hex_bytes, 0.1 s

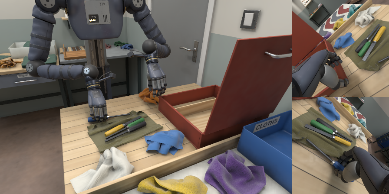R -205 486 723, 0 100 0, 42 0 -91, 17, tips 17 33 123, 21 66 125, 4 64 125, -12 62 122, -27 63 110. L 38 382 794, -1 100 0, -32 -1 95, 53, tips 15 -13 125, 21 -81 126, 4 -81 126, -13 -81 121, -28 -82 110. Base. Camera 1304, 0 46 89, 100 -1 0

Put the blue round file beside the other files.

7FE8037D2800800800FAB7F080580180080080080080080080080080080080080080080080080080080073E800800800800800800800800800800800800800800800800800800
